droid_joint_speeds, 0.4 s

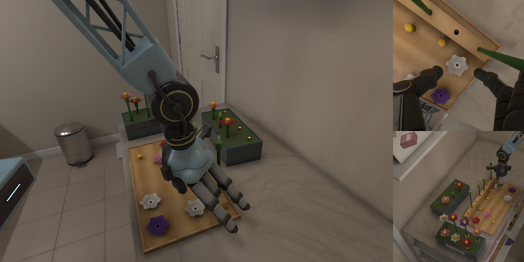R joints -2 23 8 127 1 23 57, 585 107 71, 11 8 -99, 67 -74 1, 60, tips 0 -43 176, 30 122 159, 0 41 178, -30 125 157. Torso joints 440. Camera 543 -266 479, 13 85 -51, 98 -18 -5

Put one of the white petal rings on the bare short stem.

[-0.02, 0.05, -0.01, 0.01, -0.01, -0.06, 0.01, 0.60, 0.000, 0.000, 0.000, 0.000, 0.000, 0.000, 0.000, 0.000, 0.000, 0.000, 0.000, 0.000, 0.000]
